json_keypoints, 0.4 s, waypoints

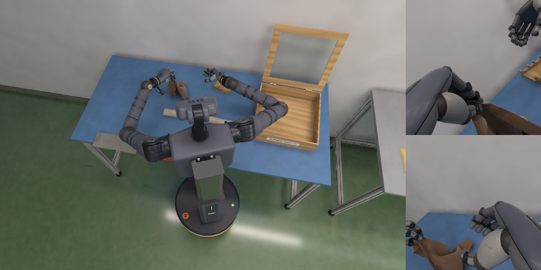R 590 -133 1072, 27 84 -47, 96 -26 9, 40, tips 15 20 124, 21 74 125, 4 75 125, -13 75 121, -27 77 109. L 651 65 1049, 35 -47 -81, -50 64 -58, 0, tips 16 -39 125, 23 -50 126, 4 -49 125, -12 -47 122, -28 -49 110. Base. Camera -489 67 2341, 46 -7 -88, -21 -98 -4
{"right": {"points": [557.3, -234.1, 1128.1, 561.1, -125.3, 1069.5, 618.5, -140.8, 1074.8], "thumb": [15.3, 19.6, 124.1], "index": [21.4, 73.8, 124.9], "middle": [3.6, 74.9, 125.4], "ring": [-12.7, 74.7, 121.5], "little": [-27.4, 76.8, 109.0]}, "left": {"points": [608.2, 121.0, 1145.9, 645.6, 71.5, 1042.7, 655.6, 58.7, 1054.4], "thumb": [15.9, -39.5, 124.6], "index": [23.4, -50.5, 125.7], "middle": [3.7, -48.6, 124.9], "ring": [-12.3, -47.3, 122.0], "little": [-27.9, -48.8, 109.6]}, "base": [0.0, 0.0, 0.000]}

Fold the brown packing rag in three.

{"right": {"points": [557.2, -234.2, 1128.0, 561.0, -125.3, 1069.6, 618.4, -140.8, 1074.9], "thumb": [15.4, 19.4, 124.1], "middle": [3.6, 74.9, 124.6], "ring": [-12.7, 74.8, 121.4], "little": [-27.4, 76.9, 109.0]}, "left": {"points": [606.1, 109.7, 1209.7, 644.5, 68.7, 1103.2, 656.7, 57.1, 1114.0], "thumb": [17.2, -58.2, 117.2], "index": [20.3, -38.7, 120.8], "middle": [4.4, -44.6, 122.7]}}
